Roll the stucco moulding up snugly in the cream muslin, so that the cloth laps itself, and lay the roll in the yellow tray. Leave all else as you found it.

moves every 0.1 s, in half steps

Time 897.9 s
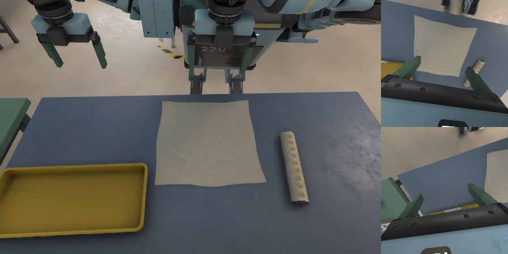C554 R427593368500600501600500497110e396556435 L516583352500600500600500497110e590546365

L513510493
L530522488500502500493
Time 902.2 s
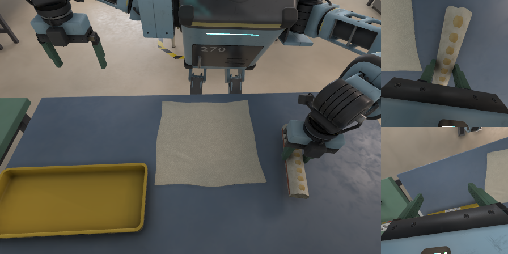C554 R427593367500600501600500497110e396556435 L570627316500600500599500484042e633575361

L462470509500528500500
L452484511500534500500
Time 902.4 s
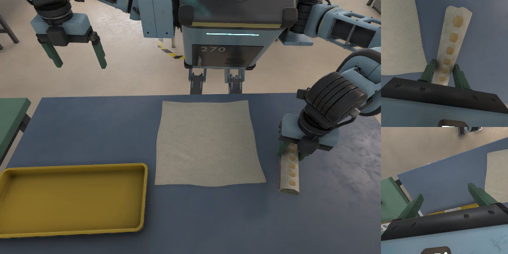C554 R427593367500600501600500497110e396556435 L565623318500600501596500471042e630574360

L449490513500534500500
L447492515500534500500
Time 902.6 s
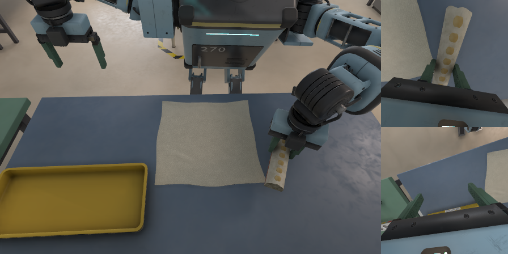C554 R427593367500600501600500497110e396556435 L559623319500600501591500458042e626574359

L449492513499536501500e466490491
L449492513499536501500
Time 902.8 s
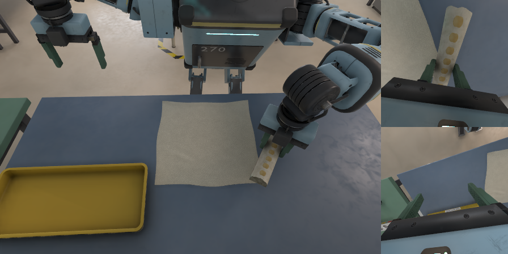C554 R427593367500600501600500497110e396556435 L553622321500600500584500446042e622573357

L450492512500534500500
L449492513500534500500
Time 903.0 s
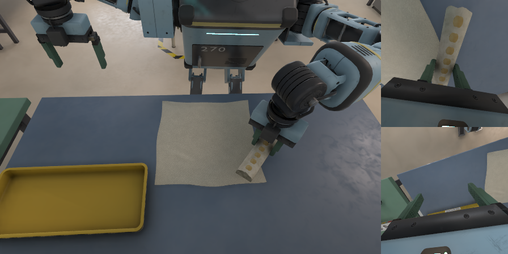C554 R427593367500600501600500497110e396556435 L548622322500600501576500435042e618572356

L449494513500536500500
L449492513500536500500
